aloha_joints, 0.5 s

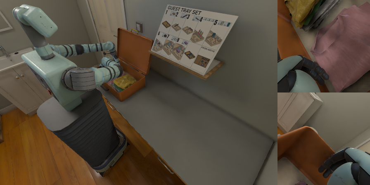R joints 69 0 -77 59 85 -38 -3, 419 227 86, 2 15 -99, 17 97 15, 30, tips 13 18 105, 18 61 105, 3 60 105. L joints 61 33 -54 54 101 -87 -41, 571 209 86, 8 41 -91, 0 91 41, 30, tips 13 -18 105, 18 -61 105, 3 -61 106. Torso joints 327. Base. Camera -128 -755 836, 50 48 -72, 64 -77 -7
[1.068, 0.577, -0.946, 0.942, 1.766, -1.526, -0.708, 0.37, 0.013, -0.018, 0.105, 0.018, -0.061, 0.105, 0.003, -0.061, 0.106, 1.201, -0.002, -1.348, 1.025, 1.476, -0.659, -0.061, 0.37, 0.013, 0.018, 0.105, 0.018, 0.061, 0.105, 0.003, 0.060, 0.105, 0.327, 0.000, 0.000, 0.000]

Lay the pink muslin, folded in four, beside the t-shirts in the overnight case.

[1.023, 0.719, -0.889, 1.207, 1.792, -1.474, -0.460, 0.51, 0.013, -0.013, 0.105, 0.018, -0.065, 0.105, 0.003, -0.065, 0.106, 1.233, 0.261, -1.326, 1.456, 1.290, -0.742, 0.320, 0.37, 0.013, 0.018, 0.105, 0.018, 0.061, 0.106, 0.003, 0.060, 0.105, 0.328, 0.000, 0.000, 0.000]
